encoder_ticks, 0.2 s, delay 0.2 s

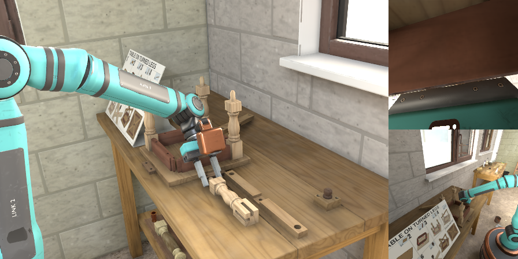R joints -29 2 118 -39 78 124, 582 131 21, 12 -64 -76, 98 18 0, 35. Base. Camera 333 -767 570, 21 90 -39, 97 -25 -7
1718,2072,3395,1600,2936,3454,35,0,0,2048

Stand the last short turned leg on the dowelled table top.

1717,2073,3395,1600,2936,3455,7,0,0,2048
